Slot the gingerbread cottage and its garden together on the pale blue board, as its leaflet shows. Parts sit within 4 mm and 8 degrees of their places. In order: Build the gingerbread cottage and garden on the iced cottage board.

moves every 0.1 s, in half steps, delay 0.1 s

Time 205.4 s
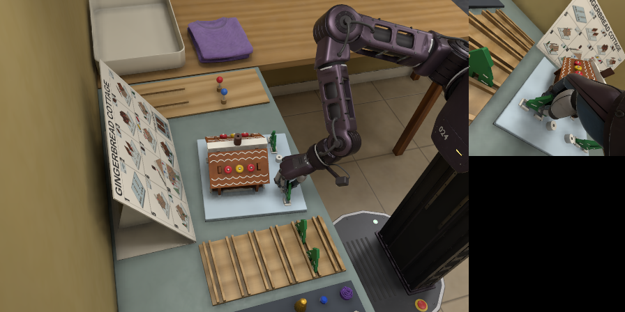C551 R545709392494600507400495492002t512532605i520546606m506548605r491536547l482535542e565627447

R501504496507506505500
R501508498
R503510499502502501500t504518493
R503508497
R502504494
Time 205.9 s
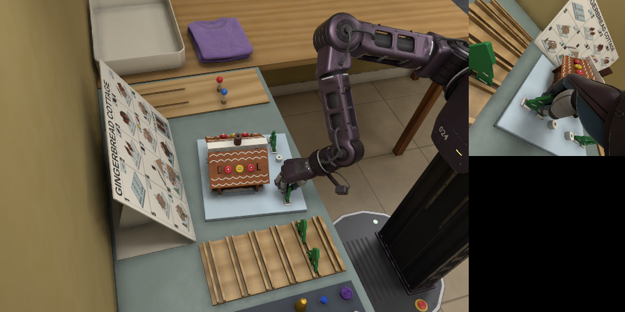C551 R545711392492599512400492496002t512532605i520546606m506547605r491536547l482535542e565628441

R503502492
R503500492
R503500497494500500500
R502502501488500498500
R502504505485500499500
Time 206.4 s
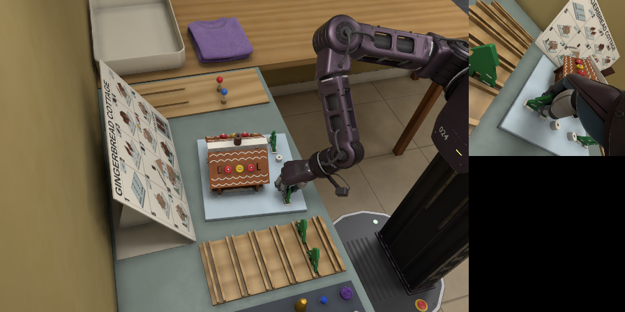C551 R545712391492599510400492496002t512532605i520546606m506547605r491536547l482535542e565629441

R502504505485500499500e498504527
R500504504488500498500
R501504503492500499500
hold
hold
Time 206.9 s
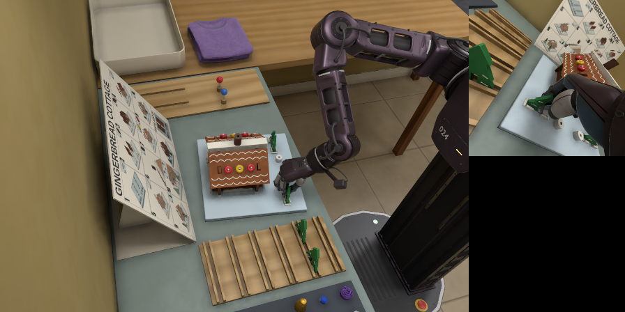C551 R545713392493600499400493497002t512532605i520546606m506547605r491536547l482535542e564631447

hold
Rt502509497i499495498m499496498
Rt500499500i500499500m500499500
Rt500498500i500502500m500502500
Rt500496500i500504500m500504500
Rt500491499i501514500m500511499r500500501l500500501
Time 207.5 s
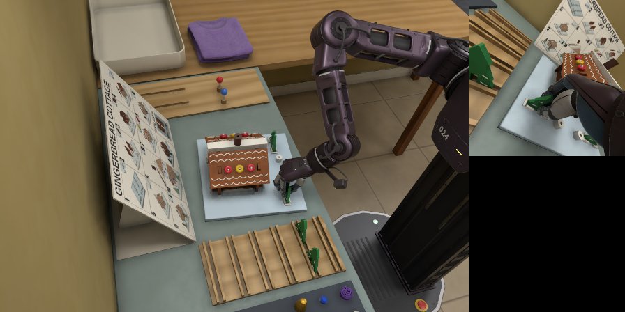C551 R545713392493600499400493497006t512530605i521547606m506549605r491536547l482535542e564631447

Rt500490499i499512499m500510500r501497503l500499502
Rt500493500i499507499m500505500r500499505l501498505
Rt500498500i499501499r500499503l500499503
Ri500499500r500500502l500500502
Rr500500502l500500501
R501488498
